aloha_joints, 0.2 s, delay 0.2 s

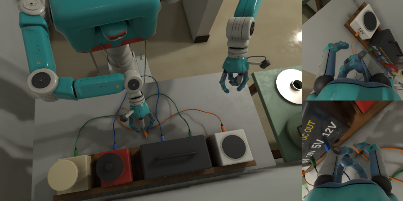R joints 94 21 -78 89 46 -85 -88, 569 22 58, 68 -1 -73, -73 2 -68, 0, tips 0 -7 118, 20 0 123, 0 -17 79, -20 0 123. L joints 103 96 -86 117 -99 56 46, 538 377 188, 66 -6 -75, 75 -5 66, 0, tips 0 -18 96, 21 0 123, 0 16 68, -21 0 123. Torso joints 292. Base. Camera 724 9 840, -32 9 -94, 26 97 1
[1.790, 1.679, -1.495, 2.036, -1.721, 0.976, 0.801, 0.00, 0.000, -0.018, 0.096, 0.021, 0.000, 0.123, 0.000, 0.016, 0.068, -0.021, 0.000, 0.123, 1.648, 0.368, -1.359, 1.556, 0.804, -1.479, -1.533, 0.00, 0.000, -0.007, 0.118, 0.020, 0.000, 0.123, 0.000, -0.017, 0.079, -0.020, 0.000, 0.123, 0.292, 0.000, 0.000, 0.000]

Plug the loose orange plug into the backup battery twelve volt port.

[1.790, 1.679, -1.495, 2.036, -1.721, 0.976, 0.802, 0.00, 0.000, -0.023, 0.085, 0.022, 0.000, 0.123, 0.000, 0.016, 0.076, -0.021, 0.000, 0.123, 1.637, 0.375, -1.370, 1.566, 0.786, -1.453, -1.542, 0.00, 0.000, -0.013, 0.123, 0.020, 0.000, 0.123, 0.000, -0.017, 0.078, -0.020, 0.000, 0.123, 0.292, 0.000, 0.000, 0.000]
